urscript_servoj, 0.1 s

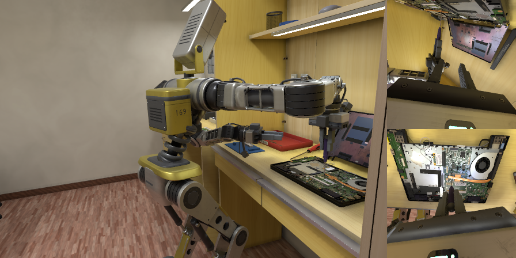R joints 83 103 -80 121 93 -92 -159, 281 -444 126, 0 0 -100, -5 -100 0, 13. L joints 32 -3 -89 108 -34 -42 62, 260 -273 140, 46 -89 0, 89 46 0, 36. Torso joints 311. Base. Camera -572 -837 399, 58 78 -22, 80 -60 -5
servoj([1.4501, 1.8018, -1.3990, 2.1196, 1.6219, -1.6047, -2.7708]) # right
rq_move(224) # right
servoj([0.5625, -0.0530, -1.5568, 1.8924, -0.5944, -0.7318, 1.0769]) # left
rq_move(172) # left
set_torso([0.311])
set_base([0.000, 0.000, 0.0000])

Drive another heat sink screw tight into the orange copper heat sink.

servoj([1.4567, 1.8006, -1.4163, 2.1142, 1.6157, -1.5971, -2.2610]) # right
rq_move(254) # right
servoj([0.5652, -0.0547, -1.5562, 1.8926, -0.5901, -0.7339, 1.0751]) # left
